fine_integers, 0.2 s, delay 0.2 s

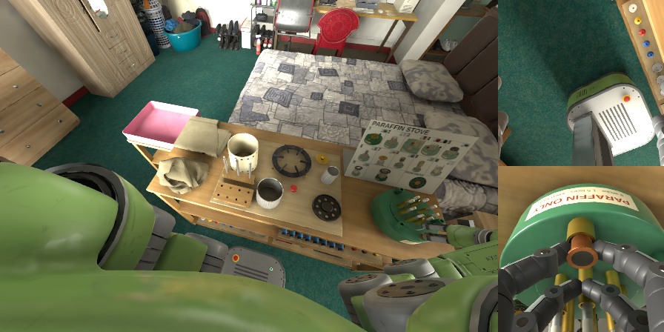R 401 -616 115, 33 9 -94, -26 97 0, 13, tips 18 -13 147, 18 16 146, -18 7 146, -18 -6 147. L 83 527 59, 0 0 -100, 87 -50 0, 126, tips 18 74 147, 18 -74 147, -18 -74 147, -18 74 147. Base. Camera 98 17 786, 51 14 -85, 26 -97 0
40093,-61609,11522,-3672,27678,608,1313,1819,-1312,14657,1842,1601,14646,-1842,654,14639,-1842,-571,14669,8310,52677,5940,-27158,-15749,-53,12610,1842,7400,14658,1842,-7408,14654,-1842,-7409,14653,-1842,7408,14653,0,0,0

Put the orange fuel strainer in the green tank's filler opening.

40070,-61665,11414,-3663,27671,626,2124,1817,-1868,14644,1842,2081,14648,-1842,1186,14578,-1842,-1104,14609,8317,52653,5957,-27166,-15754,-45,12610,1842,7402,14656,1842,-7410,14652,-1842,-7410,14652,-1842,7410,14652,5,16,1
